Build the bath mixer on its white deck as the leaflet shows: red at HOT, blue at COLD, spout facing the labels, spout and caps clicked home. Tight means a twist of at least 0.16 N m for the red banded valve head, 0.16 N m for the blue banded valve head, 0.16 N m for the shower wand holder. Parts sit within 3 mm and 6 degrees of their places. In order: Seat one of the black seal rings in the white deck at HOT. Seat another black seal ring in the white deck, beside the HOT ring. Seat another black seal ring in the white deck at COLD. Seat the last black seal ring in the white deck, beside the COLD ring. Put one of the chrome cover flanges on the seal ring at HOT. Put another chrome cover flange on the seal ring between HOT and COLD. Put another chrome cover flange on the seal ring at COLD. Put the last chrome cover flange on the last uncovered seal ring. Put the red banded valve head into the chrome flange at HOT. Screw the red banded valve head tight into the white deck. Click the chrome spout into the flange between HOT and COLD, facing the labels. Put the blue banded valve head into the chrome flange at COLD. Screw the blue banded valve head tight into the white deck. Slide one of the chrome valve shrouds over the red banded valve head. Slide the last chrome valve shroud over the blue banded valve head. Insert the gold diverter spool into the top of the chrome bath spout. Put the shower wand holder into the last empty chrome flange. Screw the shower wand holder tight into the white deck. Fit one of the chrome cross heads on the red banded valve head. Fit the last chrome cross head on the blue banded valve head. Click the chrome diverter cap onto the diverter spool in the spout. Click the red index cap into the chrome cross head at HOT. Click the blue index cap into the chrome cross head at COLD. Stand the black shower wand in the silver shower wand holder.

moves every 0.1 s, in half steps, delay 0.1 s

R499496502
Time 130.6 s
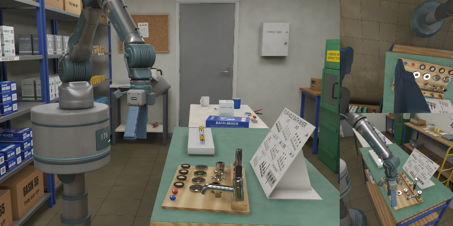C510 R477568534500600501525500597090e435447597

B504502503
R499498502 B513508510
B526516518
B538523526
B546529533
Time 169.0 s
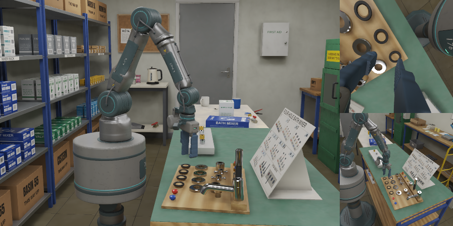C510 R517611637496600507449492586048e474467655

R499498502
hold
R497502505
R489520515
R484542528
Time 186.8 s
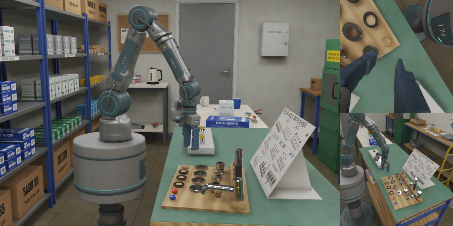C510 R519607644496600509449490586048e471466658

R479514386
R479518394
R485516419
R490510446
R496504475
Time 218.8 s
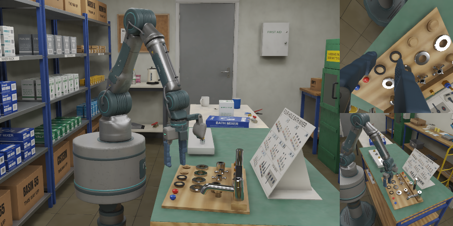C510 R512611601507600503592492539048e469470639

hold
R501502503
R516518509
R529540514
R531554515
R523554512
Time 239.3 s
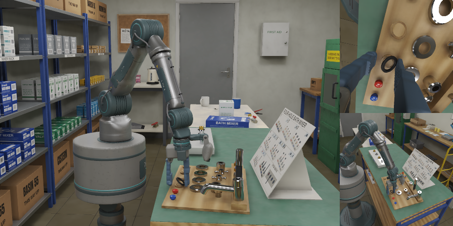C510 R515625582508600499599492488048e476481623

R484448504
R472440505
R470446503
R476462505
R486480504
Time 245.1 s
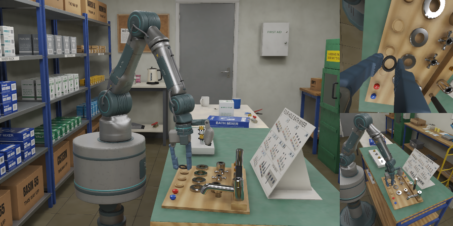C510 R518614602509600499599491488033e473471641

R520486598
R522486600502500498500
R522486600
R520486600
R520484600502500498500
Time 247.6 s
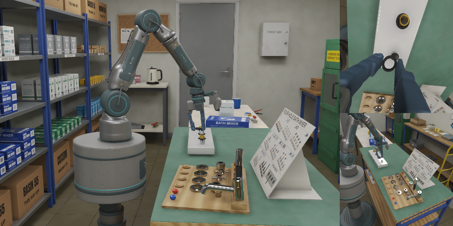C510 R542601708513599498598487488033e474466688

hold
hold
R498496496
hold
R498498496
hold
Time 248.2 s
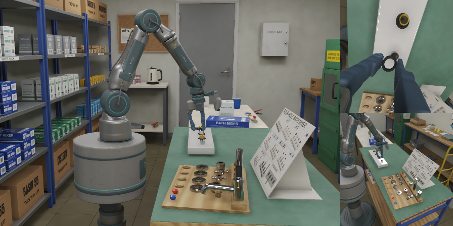C510 R542601708513599498598486488033e474466687

hold
hold
R506512497502500504500
R514528498503500510500
R522542497502500518500
R526546499502500518500
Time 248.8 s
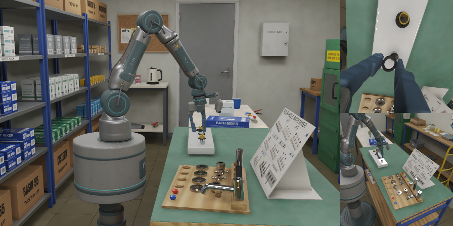C510 R544605708508600499599492488033e482470689

R520542498502500514500
R508534499501500508500
R500522498
R498514498
R498506498
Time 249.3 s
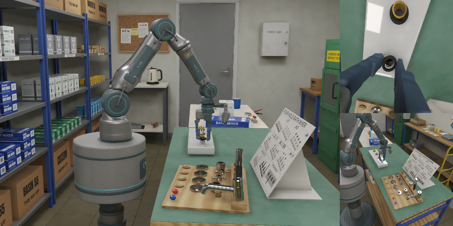C510 R547615708499600500599501488033e492476690

R496504498
R496502498
R496500498
R494500499
R492500499500500500515
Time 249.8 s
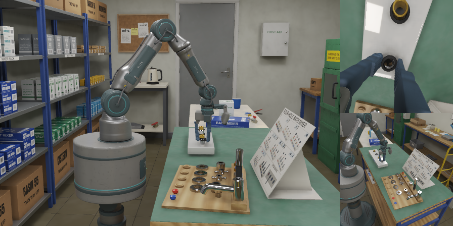C510 R547615708499600500599501488036e492476691

hold
R494498499
hold
hold
hold
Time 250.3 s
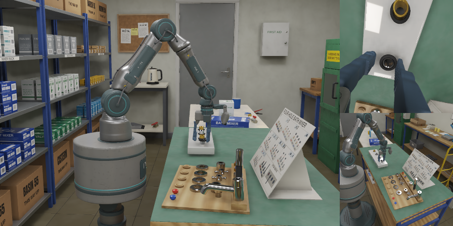C510 R547615708499600500599501488050e492476690

R494498499
R494496499
hold
hold
R494494499
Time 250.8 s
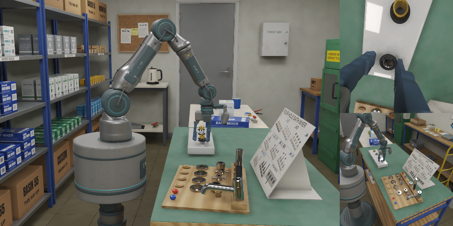C510 R547615708499600500599501488050e491476690

R496494498
hold
R498496498
R500496498
R504498498
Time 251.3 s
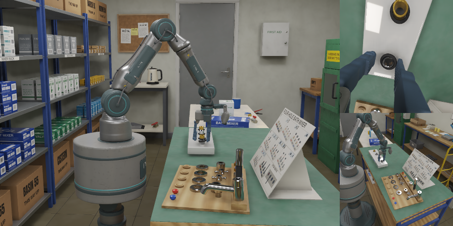C510 R547615708499600500599501488050e492476690

hold
hold
hold
hold
R498482500502500498482
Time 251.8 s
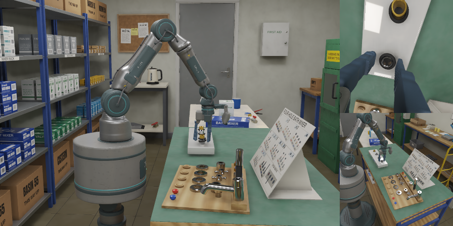C510 R548615707499600500599501488050e492476690

R496470500502500496500
R490472499499500488500
R486488500498500482500
R488500501498500486500
R494506501
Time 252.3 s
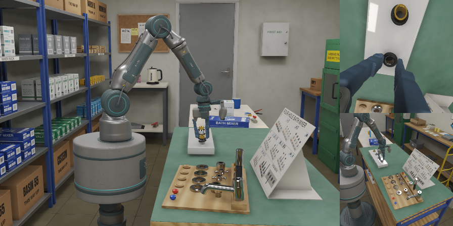C510 R546611708509600499599491488032e485472690

R500514498
R500518498
R498518498
R496516498
R498510498
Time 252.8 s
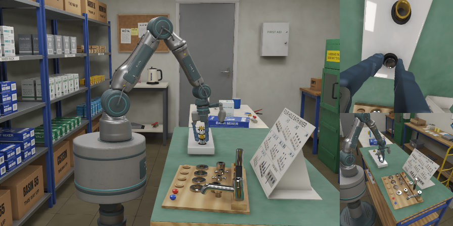C510 R546616708509600499599491488032e489474691

hold
hold
R498498498
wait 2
R500484500500500500512
R500470500
R500466498
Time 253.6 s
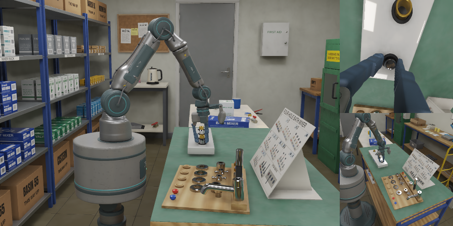C510 R546615708509600499599491488032e487473691

R500474498
R500484498
hold
hold
hold
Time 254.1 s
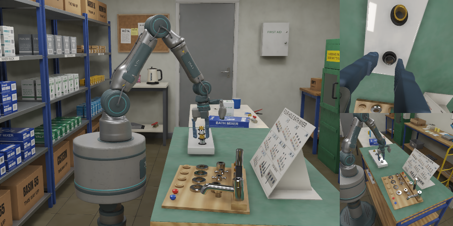C510 R546611708509600499599491488044e485472690

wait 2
R499488488500496500500
R497478472500492500520
R491476439500484500500
R486480409500476500500
R484486391500470498500
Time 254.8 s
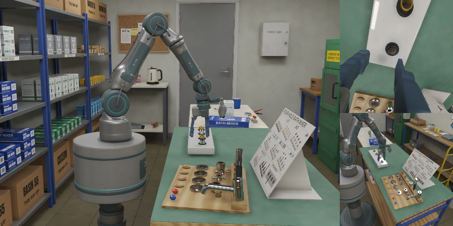C510 R545607697509600500600491499064e481469683

R481492388500468498500
R480498389498468500500
R480498389498470502500
R481498389498470502500
R481500387498470500500
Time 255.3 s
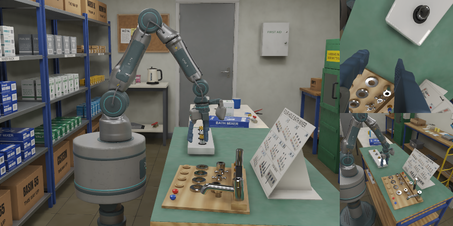C510 R541606668509600504596491528064e478467670

R480502388498470499500
R480506389497472501500
R481514395497476501500
R483520406497482501500
R487522430497490501500
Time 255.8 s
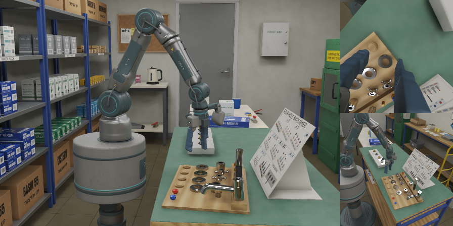C510 R536609640508600506587490549064e479469657

R492520457497496501500
R495510481
hold
R497498501498500499500
R499498502
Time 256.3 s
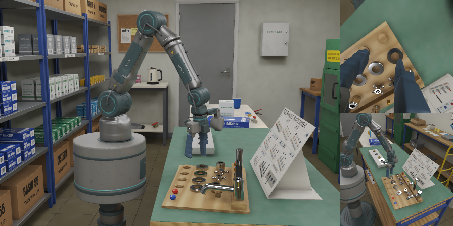C510 R535612634508600505586491551064e480470653

hold
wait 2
R498498503
R500498504
hold
hold
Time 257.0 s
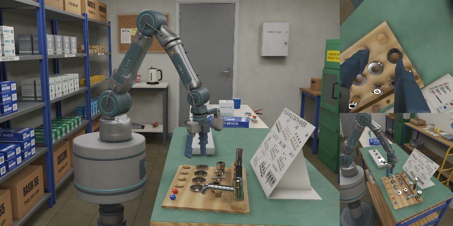C510 R536612635508600505586491551064e481470654

hold
R512516512
R526536520
R532552521
R527554518
R513546513
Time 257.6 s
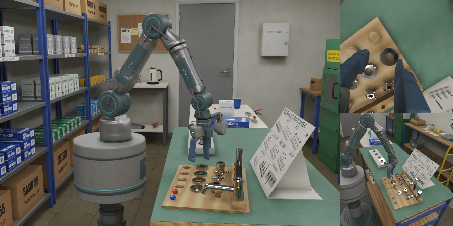C510 R541620638507600505586491551064e491477652

R502532504
R496516500
R494504499
R496498500
hold
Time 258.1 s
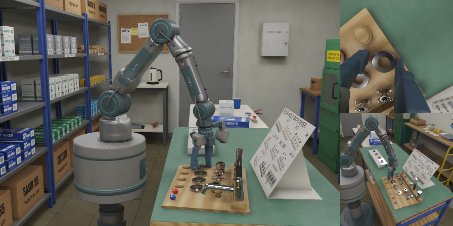C510 R542627639508600505586491551064e494479651

R497498501
R497498501500500500460
R497498501500500500460
R499498502500500500460
R499498502500500500490
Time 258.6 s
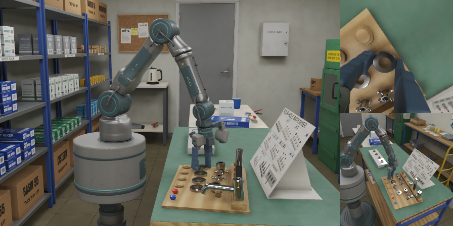C510 R541627639508600505586491551055e494479651

R499498502500500500490
R499498502498500499490
hold
R499498502500500500500
hold
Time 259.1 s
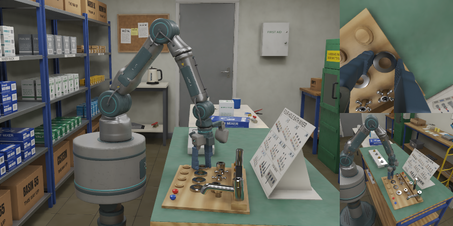C510 R541627639508600505586491551054e494479651

hold
R497498501
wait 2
R498474508
R499452521
R501438549
